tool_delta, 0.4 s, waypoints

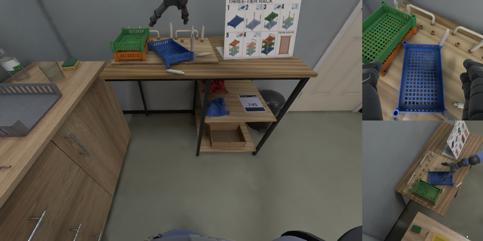R -61 187 875, -30 76 57, 88 -1 47, 152, tips 0 -92 176, 15 91 178, -15 91 178. Base. Camera 380, 0 72 69, 100 0 0

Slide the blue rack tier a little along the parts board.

R493507534502491499500m500500500 B500500500
